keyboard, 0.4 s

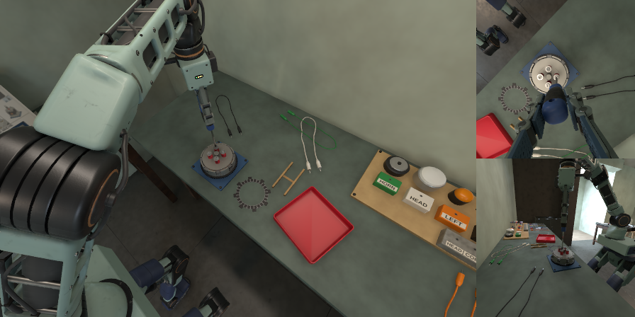R -128 436 432, -2 100 -1, -37 0 93, 31. Base. Camera 689, -7 84 53, 100 9 0

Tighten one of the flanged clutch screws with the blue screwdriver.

> a2 f2 s1 e36 x8
